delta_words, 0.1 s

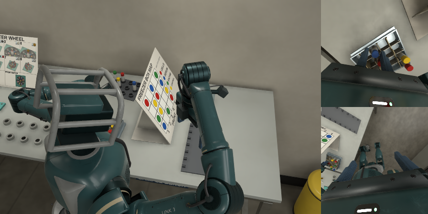R 78 676 625, 0 100 0, 47 0 -88, 110. L -297 1049 1087, 12 99 7, 51 -1 -86, 33. Base. Camera 1122, -1 68 73, 100 2 0

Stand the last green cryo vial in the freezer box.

R right 0 L right 0 tipaway 0 close 5
